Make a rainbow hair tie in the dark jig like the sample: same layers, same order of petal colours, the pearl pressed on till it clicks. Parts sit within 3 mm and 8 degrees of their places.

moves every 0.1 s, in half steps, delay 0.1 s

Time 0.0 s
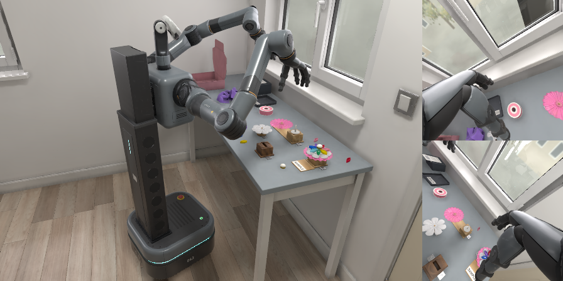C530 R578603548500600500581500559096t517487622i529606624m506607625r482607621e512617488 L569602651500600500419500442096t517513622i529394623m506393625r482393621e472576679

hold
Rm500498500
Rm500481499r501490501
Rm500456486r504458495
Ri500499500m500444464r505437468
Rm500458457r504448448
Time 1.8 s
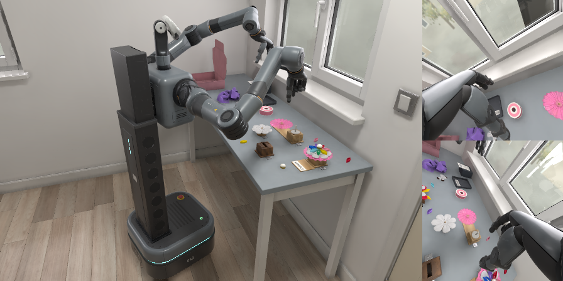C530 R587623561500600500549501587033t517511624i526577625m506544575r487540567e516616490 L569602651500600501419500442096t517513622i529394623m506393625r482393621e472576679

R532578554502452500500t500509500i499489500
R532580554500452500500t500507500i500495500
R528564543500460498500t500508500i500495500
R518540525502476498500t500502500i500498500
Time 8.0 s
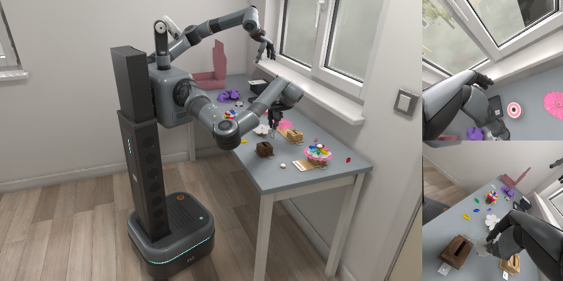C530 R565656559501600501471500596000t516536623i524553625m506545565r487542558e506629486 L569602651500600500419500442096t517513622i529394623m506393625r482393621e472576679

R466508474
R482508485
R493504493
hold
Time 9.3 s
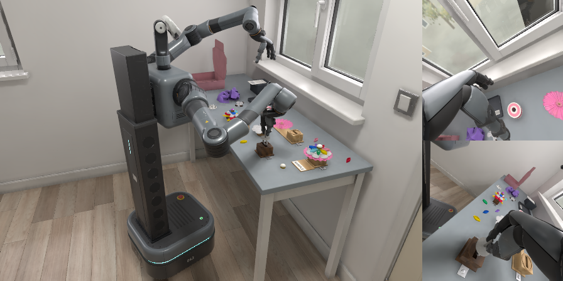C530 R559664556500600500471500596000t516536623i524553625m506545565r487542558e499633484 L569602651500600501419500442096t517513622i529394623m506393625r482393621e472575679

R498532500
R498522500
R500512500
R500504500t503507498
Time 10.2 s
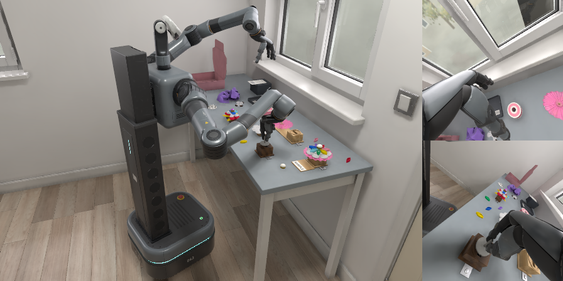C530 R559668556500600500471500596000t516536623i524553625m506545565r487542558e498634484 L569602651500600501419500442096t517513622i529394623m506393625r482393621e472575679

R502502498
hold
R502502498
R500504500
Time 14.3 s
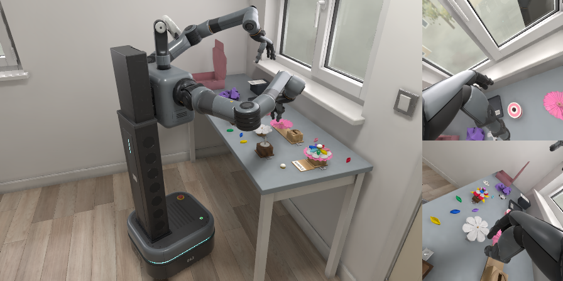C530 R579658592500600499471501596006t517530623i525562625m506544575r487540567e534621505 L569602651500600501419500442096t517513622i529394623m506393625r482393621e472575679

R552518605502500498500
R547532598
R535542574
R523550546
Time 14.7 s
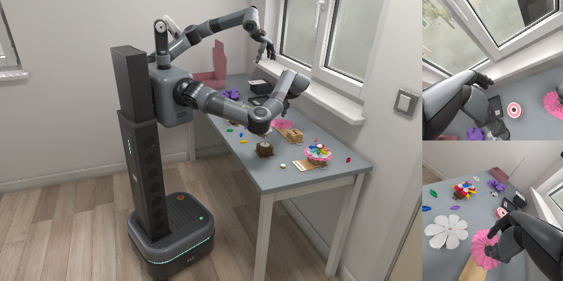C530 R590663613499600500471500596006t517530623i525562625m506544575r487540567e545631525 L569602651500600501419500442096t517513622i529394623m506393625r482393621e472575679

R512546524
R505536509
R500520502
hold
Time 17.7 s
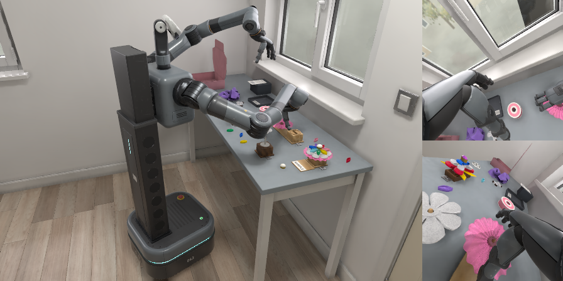C530 R593682618500600500471500596096t517468610i531626610m506627611r480626608e544639529 L569602651500600501419500442096t517513622i529394623m506393625r482393621e472575679

hold
Rt500503505i499495505m500494505r501495505
Rt500512508i499489508m500489508r501489509
Rt500513508i499488509m500488509r501488509
Rt500502501i500498500m500500499r501495503
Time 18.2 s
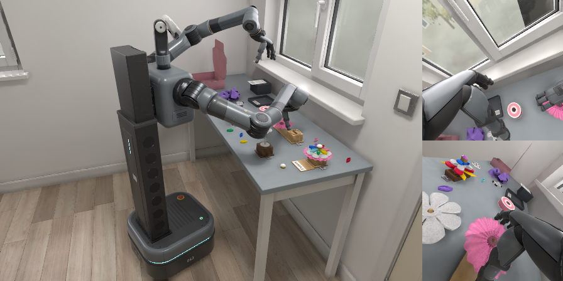C530 R593682618500600500471500596096t517475616i530617617m506617619r481617616e544639529 L569602651500600501419500442096t517513622i529394623m506393625r482393621e472575679

Rt500503502i500501499m500503497r500499500
hold
Rt500504502i500499501m500501500r500499500
Rm500499501r500499501
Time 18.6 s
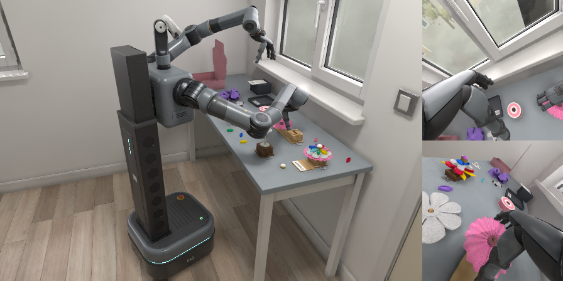C530 R593682617500600500471500596096t517476617i530618616m506620616r481615616e544639529 L569602651500600501419500442096t517513622i529394623m506393625r482393621e472575679

R498498502t500503502i500498501
Rt500505502i500497501m500498501r500499501
Rt500506502i500497501
Rt500508503i500497501m500498501
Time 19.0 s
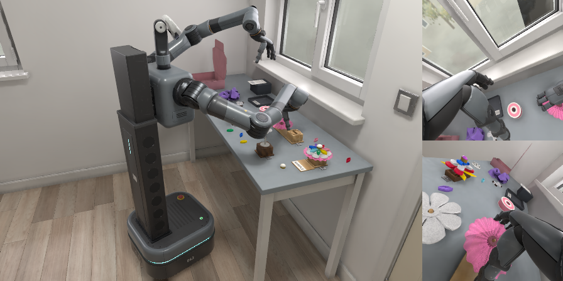C530 R593682618500600500471500596096t517477617i530616617m506619617r481614617e544639529 L569602651500600501419500442096t517513622i529394623m506393625r482393621e472575679

Rt500508503
Rt500509504i500496502m500498501
Rt500510504
Rr500499501
Rm500499500
Ri500495502
Rt501509503
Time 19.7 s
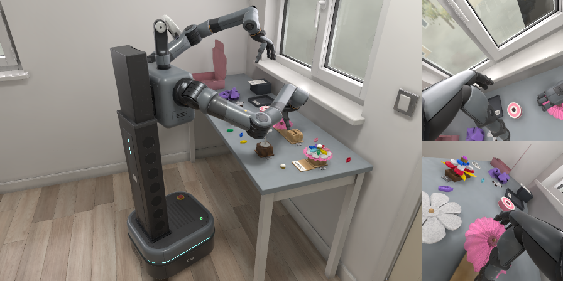C530 R593682617500600500471500596096t516478618i530616617m506616618r481614618e544639528 L569602651500600501419500442096t517513622i529394623m506393625r482393621e472575679

hold
hold
hold
R500498502
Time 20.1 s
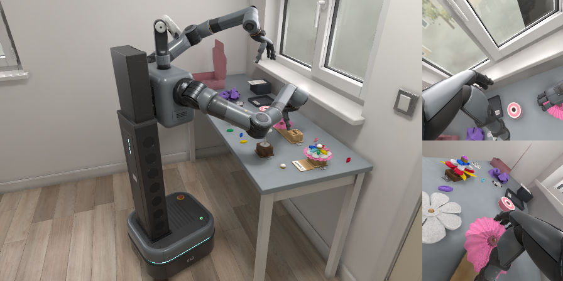C530 R593682617500600500471500596096t516479617i530616617m506616618r481613618e544639528 L569602651500600501419500442096t517513622i529394623m506393625r482393621e472575679

R500494500
R500490500t501510504i500494503m500499501r500499500
R500486502
R500480502
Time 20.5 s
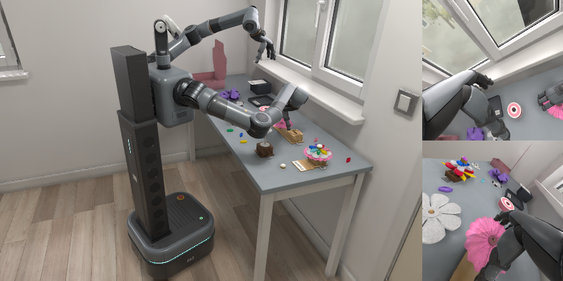C530 R593680617500600500471500596096t517479618i530616617m506615619r481613618e545638528 L569602651500600501419500442096t517513622i529394623m506393625r482393621e472575679

R498474502
R498466500
R497456495
R492440485
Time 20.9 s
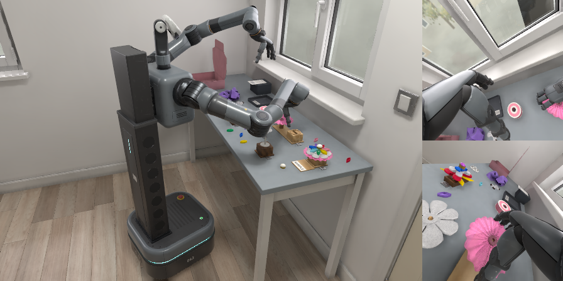C530 R592673617500600500471500596096t517479618i530616617m506615619r481612618e545636528 L569602651500600500419500442096t517513622i529394623m506393625r482393621e472575679

R483428467e496462463
R467434438
R455448414
R449470401500500502500
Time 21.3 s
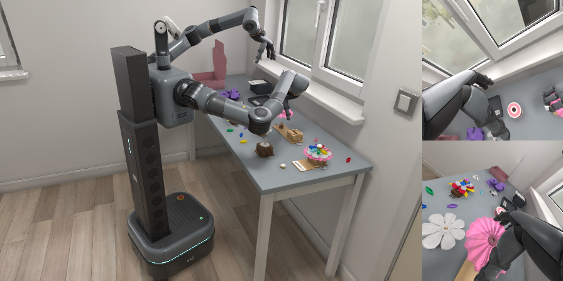C530 R586659605501600500471500596096t517479618i530616617m506615619r481612618e541627515 L569602651500600500419500442096t517513622i529394623m506393625r482393621e472576679

R447488399
R449498409e433422423
R455500424e439456440
R456500428e439524448
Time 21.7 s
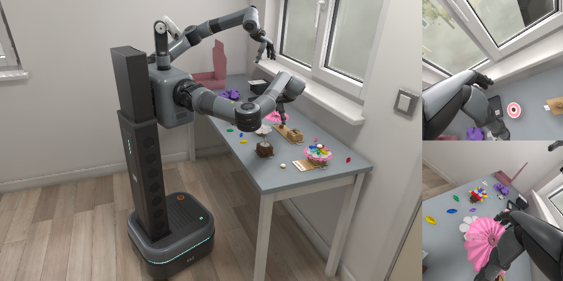C530 R576658586501600501471500596096t517479618i530616617m506615619r481612618e527615498 L569602651500600500419500442096t517513622i529394623m506393625r482393621e473576679

R453502414e431562451
R451506399
R453508402
R455514412498500502500
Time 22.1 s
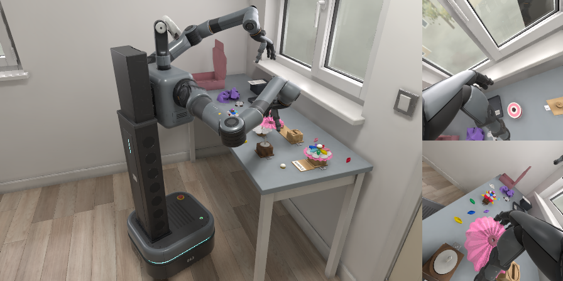C530 R565659567501600501471499596096t517479618i530616617m506615619r481612618e510629488 L569602651500600501419500442096t517513622i529394623m506393625r482393621e472576679

R464520432
R473526449
R487526470
R494522487m500498500
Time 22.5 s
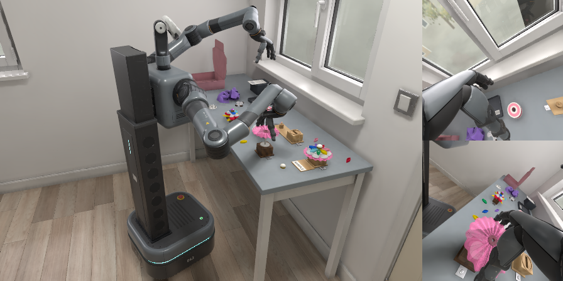C530 R560663556500600500471500596096t517479618i530616617m506615619r481612618e499636485 L569602651500600500419500442096t517513622i529394623m506393625r482393621e472576679

hold
hold
R500500500
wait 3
R500500498
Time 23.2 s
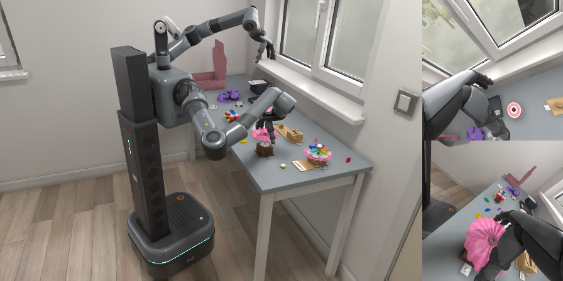C530 R559665555500600500471500596096t517479618i530616617m506614619r481612618e499636485 L569602651500600501419500442096t517513622i529394623m506393625r482393621e472576679

R503502496500498500500
R503504496
R500504500e498494498
R498508500
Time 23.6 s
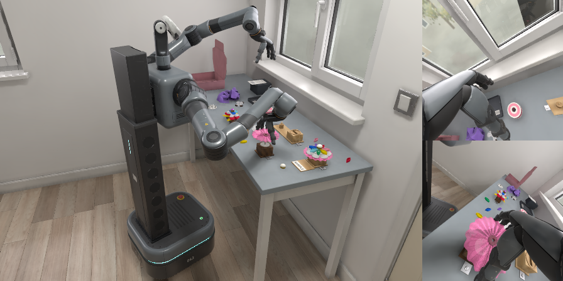C530 R560666555500600500470500595096t517479618i530616617m506614619r481612618e499635485 L569602651500600501419500442096t517513622i529394623m506393625r482393621e472576679

R498510500
R500510500
R500510500
R500512500
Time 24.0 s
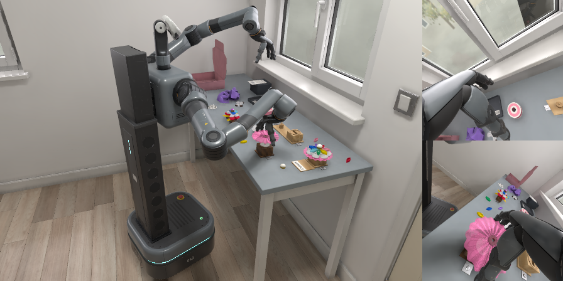C530 R560668555500600500470500595096t517479618i530616617m506614619r481612618e498636485 L569602651500600501419500442096t517513622i529394623m506393625r482393621e472576679

R500512500
R500510500
R500510500
R500512502
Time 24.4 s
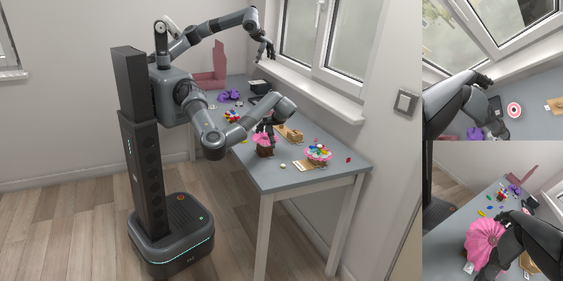C530 R560670555500600500470500595096t517479618i530616617m506614619r481612618e498636485 L569602651500600501419500442096t517513622i529394623m506393625r482393621e472576679

R500512502
R500510500
R498510500
R498512500t500508503m500498501
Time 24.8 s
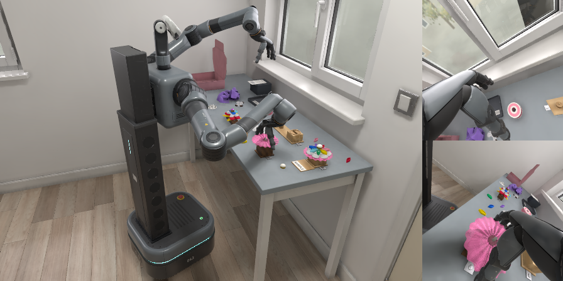C530 R560673555500600500470500595096t517479618i530616617m506614619r481612618e497637485 L569602651500600501419500442096t517513622i529394623m506393625r482393621e472576679

R500512500
R500510500
R500510500
R500512500
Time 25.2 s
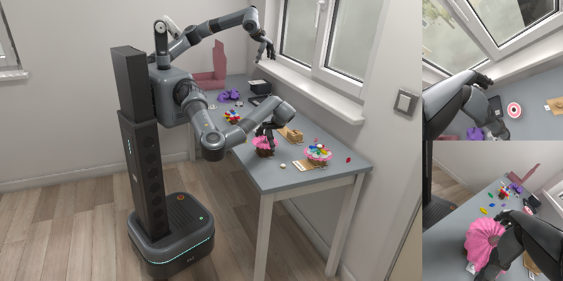C530 R560675555500600500470500595096t516479618i530616617m506614619r481612618e497637485 L569602651500600501419500442096t517513622i529394623m506393625r482393621e472576679

R500512500
R500510500
R500508500
R500498500
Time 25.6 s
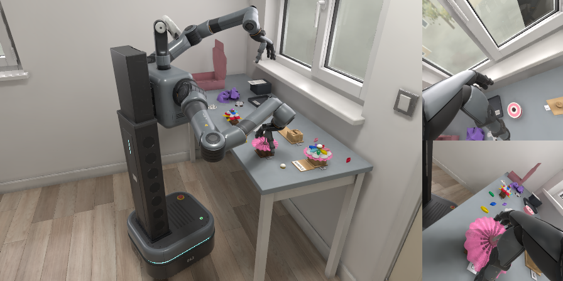C530 R560677555500600500470500595096t516479617i530616617m506614619r481612618e497638485 L569602651500600501419500442096t517513622i529394623m506393625r482393621e472576679

R500498500
hold
hold
hold
Rt502509504m500499501r500499501
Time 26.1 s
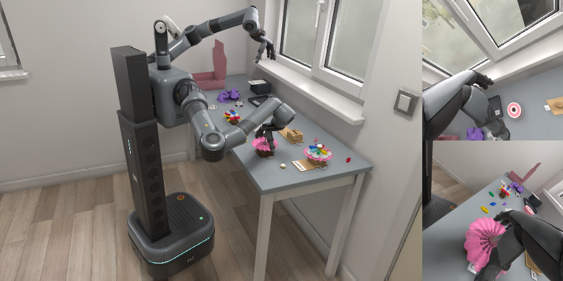C530 R560677555500600500470500595096t516479618i530616617m506614619r481612618e497638485 L569602651500600501419500442096t517513622i529394623m506393625r482393621e472576679

Rt501506502i500496502
Rt500501501i500499501m500499500r500500499
Rt499499500i500501500m500501499r500501499
Rt499498499i500501499m500502498r500503498
Rt500498499i500501498m500503498r500503498
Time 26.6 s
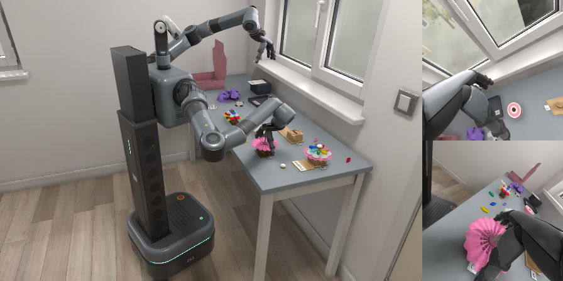C530 R560677555500600500470500595096t516477617i530618617m506614619r481612618e497638485 L569602651500600501419500442096t517513622i529394623m506393625r482393621e472576679

Rt500497499i500502498m500503498r500504498
Rt500495496i501505496m500507496r499508494
Rt500494496m500507496r499509494
Rt501495496
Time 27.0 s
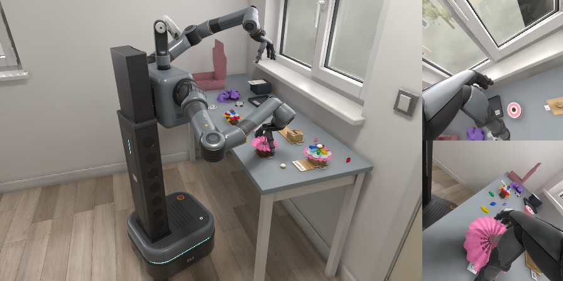C530 R560677555500600500470500595096t516473615i531621614m506620616r481619613e497638485 L569602651500600501419500442096t517513622i529394623m506393625r482393621e472576679

Rm500503498
R500496500t500498498
R500488500
R500478500
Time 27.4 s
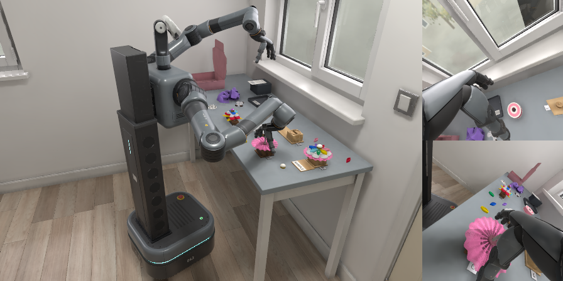C530 R560676555500600500470500595096t517469612i531623612m506624613r480624610e497638485 L569602651500600501419500442096t517513622i529394623m506393625r482393621e472576679

R500468500
R500460502
R499456506
R501456518
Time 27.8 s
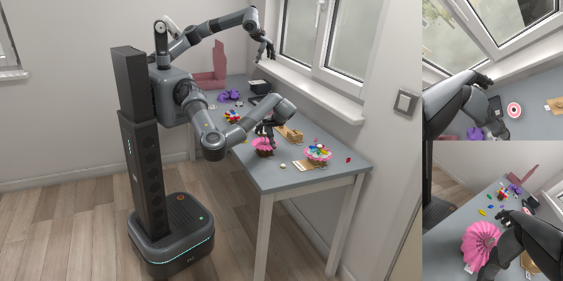C530 R560669555500600500470500595096t517469612i531623612m506624613r480624610e498637485 L569602651500600501419500442096t517513622i529394623m506393625r482393621e472576679

R503454543
R505454570e553468512
R508468594500502500500e564456518
R509482609e571448525
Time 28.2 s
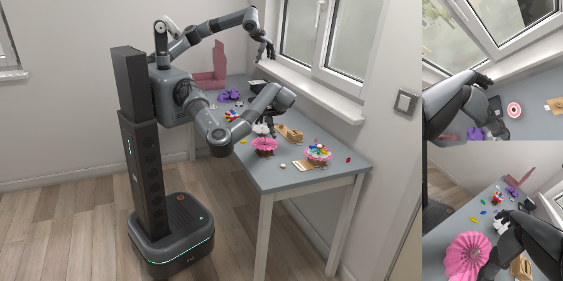C530 R561659569500600499470500596096t517469612i531623612m506624613r480624610e509630488 L569602651500600501419500442096t517513622i529394623m506393625r482393621e472575679

R508496615e576438534
R507508612
R507522600
R507534582
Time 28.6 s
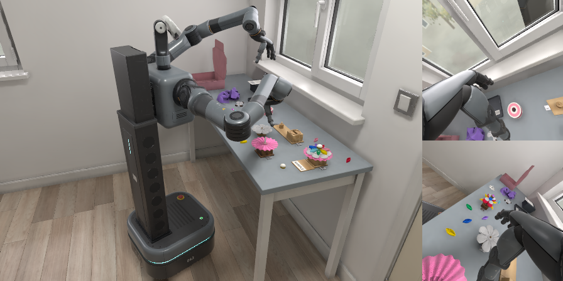C530 R562659590500600499471501596096t517469612i531623612m506624613r480624610e525616496 L569602651500600501419500442096t517513622i529394623m506393625r482393621e472576679

R506542556
R505544533
R501538516
R499524508
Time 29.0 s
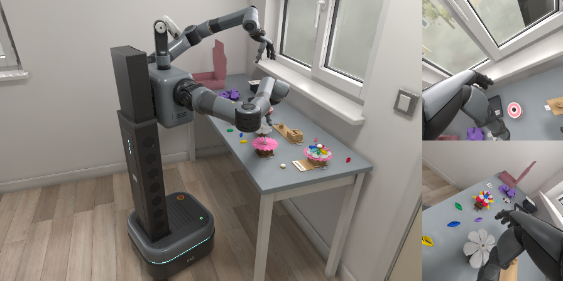C530 R563668601500600499471501596096t517469612i531623612m506624613r480624610e530619501 L569602651500600501419500442096t517513622i529394623m506393625r482393621e472576679

hold
R498504500
hold
R500500500
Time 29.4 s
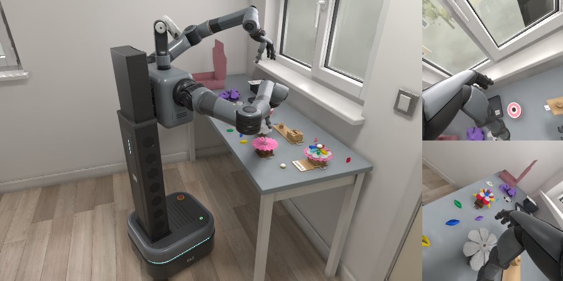C530 R563670601500600500471500596096t517469612i531623612m506624613r480624610e530620501 L569602651500600500419500442096t517513622i529394623m506393625r482393621e472576679

hold
hold
R500508500i500499501m500500501r500499501
R502520500t500505504i499494505m500494505r501495504
R502530500500498500500t500510506i499492506m500492506
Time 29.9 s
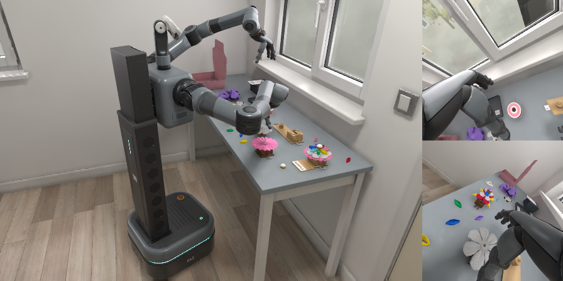C530 R563671601500600500471500596096t517469612i531623613m506624613r480623611e530621501 L569602651500600500419500442096t517513622i529394623m506393625r482393621e472576679

R502534502t500504503i500498501m500499500r501495504
R500532502t500498500i500497502m500498501r500498501
R500524500t500499499i500496502m500495503r501495503
R498516498t500501500m500496503
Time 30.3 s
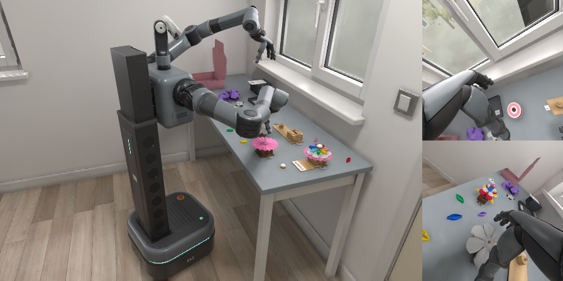C530 R564679601500600500470500595096t517475616i530616618m506618618r481617615e530625502 L569602651500600501419500442096t517513622i529394623m506393625r482393621e472576679

R500508500t500502500m500496503
Rt500505502i500499501
R500500500t500504502
Rt500502500
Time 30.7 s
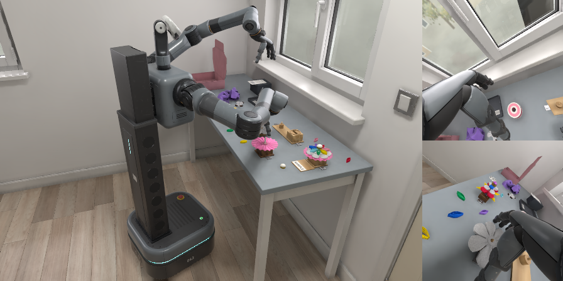C530 R564680601500600500470500595096t517479618i530613619m506614621r481614617e530625502 L569602651500600500419500442096t517513622i529394623m506393625r482393621e472576679

Rt500501500i500499500m500499500
Rt500505502i500497502m500497501
Rt500501501i500501500m500501500
Rt500501501i500499501m500498502r500498502
Rt500505503i499494503m500493503r501492504
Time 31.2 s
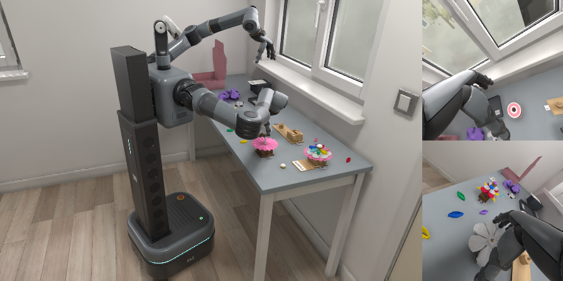C530 R564680601500600500470500595096t517482619i530612620m506613621r481614617e530625502 L569602651500600501419500442096t517513622i529394623m506393625r482393621e472576679

Rt500511505i499488505m500487504r501488504
Rt500512505i499488504m500488502r501488502
Rt500503501i500498501m500500501r500495501
Rt500506501i500497501m500502500r500498500
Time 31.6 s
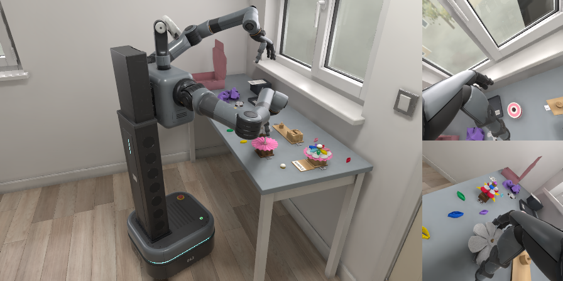C530 R564680601500600500470500595096t517488622i529604624m506602625r483601621e530625502 L569602651500600501419500442096t517513622i529394623m506393625r482393621e472576679

Rt500511503i500494502m500501501
Rt500512503i500492502m500498500
Rt501515504i499488503m500493500r500499500
Rr500496500
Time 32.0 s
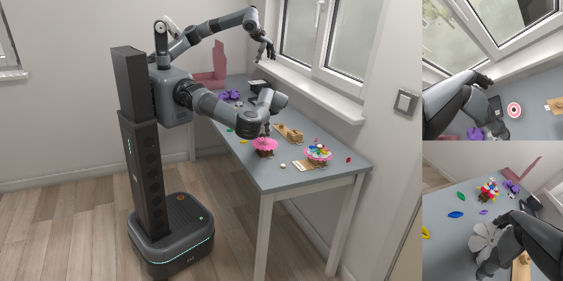C530 R564680601500600500470500595096t516490623i529605624m506604625r483601621e530625502 L569602651500600501419500442096t517513622i529394623m506393625r482393621e472576679

R498498500m500495500
R498496500
R500492500
R500486500
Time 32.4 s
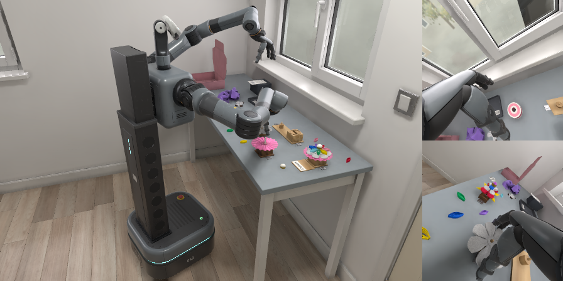C530 R564679601500600500470500595096t516490623i529604624m506602625r483597621e530625502 L569602651500600501419500442096t517513622i529394623m506393625r482393621e472576679

R500482500
R500478500
R500468500
R499456496
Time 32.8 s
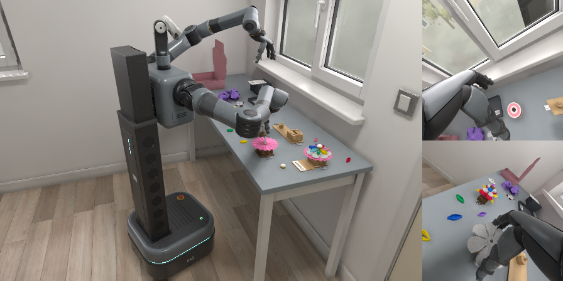C530 R564675601500600500470500595096t516490623i529604624m506602625r483597621e530622502 L569602651500600500419500442096t517513622i529394623m506393625r482393621e472576679

R497442479
R496432461
R493444440e461484464
R492462422e449530462
